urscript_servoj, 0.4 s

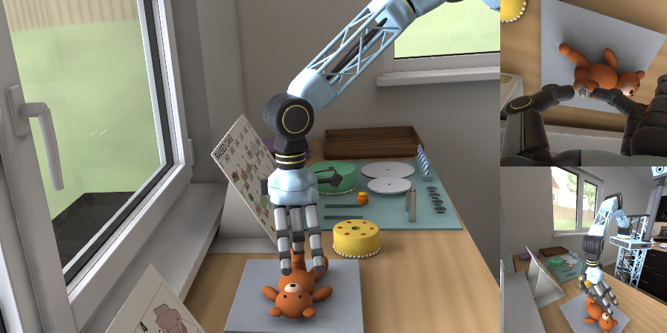R joints -33 60 14 68 -12 52 -74, 698 557 888, -1 4 -100, -53 85 4, 29, tips 0 -27 158, 30 125 157, 0 25 160, -30 125 157. Torso joints 558. Camera 235 1447 1398, 51 -81 -31, -86 -51 -9
servoj([-0.5770, 1.0541, 0.2394, 1.1894, -0.2171, 0.9100, -1.2966])
rq_move(206)
set_thumb([0.000, -0.027, 0.158])
set_index([0.030, 0.125, 0.157])
set_middle([0.000, 0.025, 0.160])
set_ring([-0.030, 0.125, 0.157])
set_torso([0.558])

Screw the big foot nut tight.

servoj([-0.4938, 1.0925, 0.4087, 1.1628, -0.3976, 0.9778, -1.9581])
rq_move(207)
set_index([0.030, 0.124, 0.157])
